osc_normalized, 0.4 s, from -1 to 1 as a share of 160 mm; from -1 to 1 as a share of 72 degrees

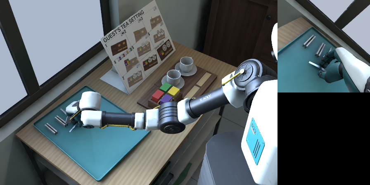R 633 -415 19, 0 0 -100, 72 -69 0, 15, tips 15 31 125, 24 62 125, 6 62 126, -10 40 66, -21 39 59. Base. Camera 431 422 1061, -6 -69 -72, -99 10 -1

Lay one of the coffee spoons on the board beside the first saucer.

[0.001, 0.001, 0.017, 0.000, 0.000, 0.000, 0.94, -0.001, 0.046, 0.001, 0.000, -0.032, 0.000, 0.000, -0.041, 0.004, 0.000, 0.000, 0.000, 0.000, 0.000, 0.000, 0.000, 0.000, 0.000]
